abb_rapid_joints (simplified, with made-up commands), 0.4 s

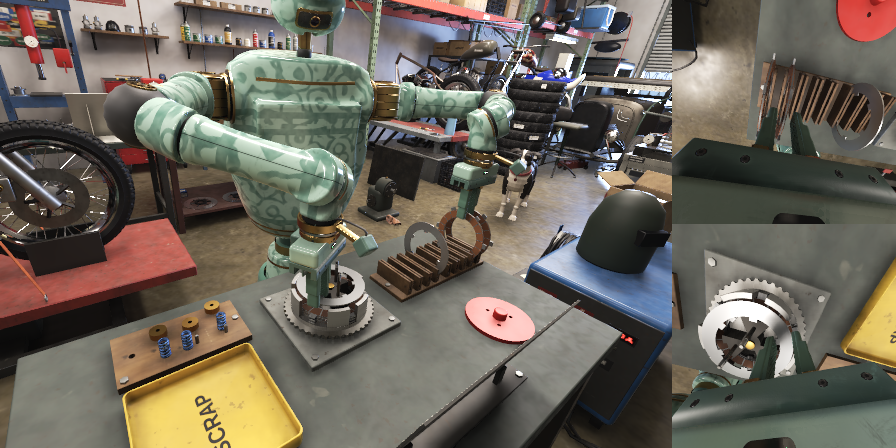R joints 99 26 -103 86 -113 92 -10, 519 -118 944, -3 3 -100, 67 -74 -4, 23. L joints 101 68 -95 122 -124 106 32, 402 306 998, 0 0 -100, 21 -98 0, 20. Torso joints 334. Base. Camera 951 -299 1304, -81 39 -43, 40 91 6
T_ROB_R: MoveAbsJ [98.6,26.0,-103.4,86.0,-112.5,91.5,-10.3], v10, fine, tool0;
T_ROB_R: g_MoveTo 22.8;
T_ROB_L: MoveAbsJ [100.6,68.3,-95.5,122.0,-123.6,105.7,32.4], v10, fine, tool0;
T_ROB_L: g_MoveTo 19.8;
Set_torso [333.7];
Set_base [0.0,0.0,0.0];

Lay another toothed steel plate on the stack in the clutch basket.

T_ROB_R: MoveAbsJ [96.5,25.7,-103.8,85.3,-113.4,89.6,-9.7], v50, fine, tool0;
T_ROB_R: g_MoveTo 0.0;
T_ROB_L: MoveAbsJ [99.7,68.4,-95.7,122.2,-124.0,104.7,32.9], v20, fine, tool0;
Set_base [0.2,0.1,0.0];
